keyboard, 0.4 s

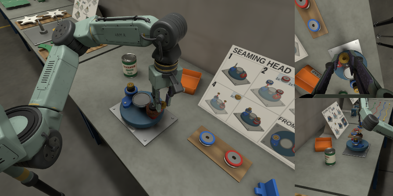R 46 410 376, -1 100 0, -93 -1 -36, 28. Base. Camera 596, -1 72 70, 100 2 0

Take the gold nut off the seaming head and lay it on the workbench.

> d35 f74 s50 e37 x10
